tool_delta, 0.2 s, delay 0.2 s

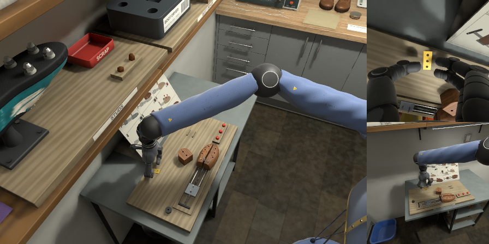R -165 1097 709, -1 100 0, 19 0 98, 28, tips 0 -26 159, 15 25 160, -15 25 160. Base. Camera 1150, -2 74 67, 100 3 0

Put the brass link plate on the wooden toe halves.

R500500511500500500499t500500500i500500500m500499500 B500500500
